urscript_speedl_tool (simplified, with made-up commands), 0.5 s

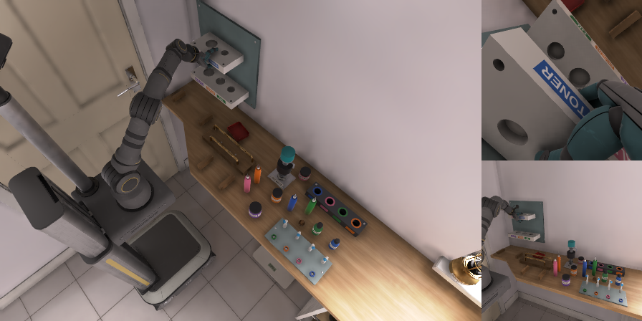R -101 856 1053, 71 7 70, -5 100 -5, 43, tips 13 12 104, 17 69 105, 4 68 105. Base. Camera 1223, 1 86 52, 100 -1 0

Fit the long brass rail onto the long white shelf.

speedl(in_tool([0.000, 0.008, -0.135, 0.00, 0.00, 0.00]), a=5)
rq_move(74)
set_thumb([0.000, -0.014, 0.000])
set_index([0.000, 0.007, 0.000])
set_middle([0.000, 0.010, 0.000])
set_base([-0.001, 0.000, 0.000])
